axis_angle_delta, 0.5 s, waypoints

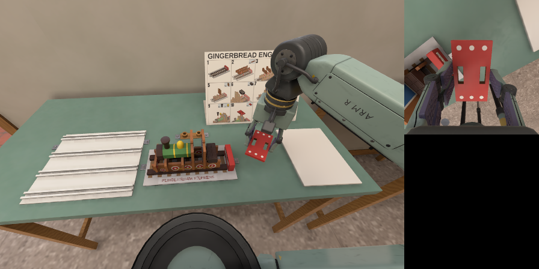R 517 -208 136, 0 0 -100, -56 -83 0, 57. Base. Head -5 48. Camera 235 -7 501, 67 -6 -74, -8 -100 0

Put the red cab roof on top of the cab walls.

position: 1.9 13.4 3.7; rotation: 0.01 0.01 1.00 25.4; gripper: 5.6
base: 0.0 0.0 0.0
